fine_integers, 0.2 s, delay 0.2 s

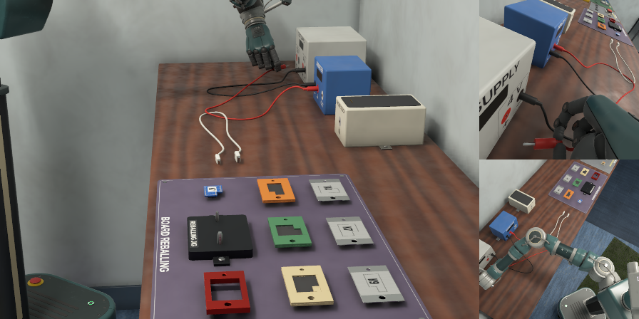R 524 -484 25, 15 -24 -96, -84 -54 0, 0, tips 16 38 105, 23 52 108, 7 45 62, -10 43 56, -22 42 51. Base. Camera -1244 -1471 536, 79 49 -35, 53 -85 0
52403,-48396,2530,26181,-14305,3761,0,1641,3780,10536,2305,5246,10770,666,4524,6244,-1045,4300,5572,-2208,4200,5077,0,0,0

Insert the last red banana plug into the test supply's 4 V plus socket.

52608,-49179,3037,24572,-17160,2924,24,1838,4558,10159,2117,4475,10228,669,4446,6295,-1069,4332,5561,-2166,4198,5067,-1,3,0
